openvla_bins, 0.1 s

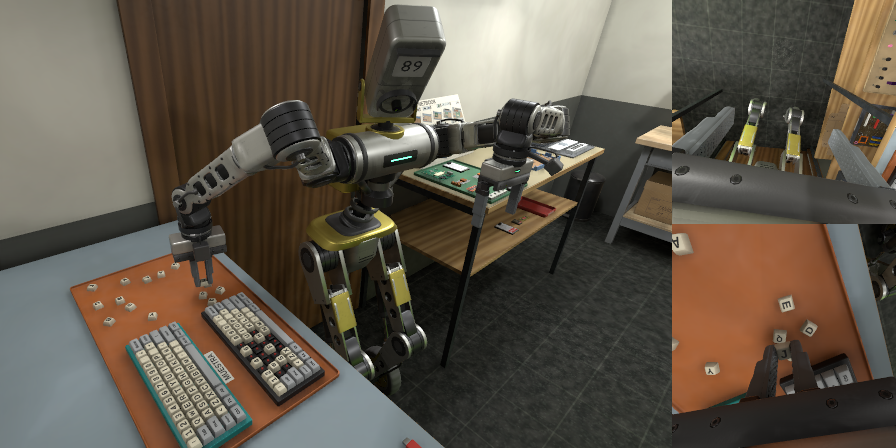R -307 128 924, -4 88 47, 88 -19 43, 17. L 342 -21 861, -4 88 47, -82 24 -52, 110. Base. Camera 619, 4 -88 -47

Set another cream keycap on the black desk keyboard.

138 133 120 129 101 113 25 128 128 128 128 128 128 255 128 128 128
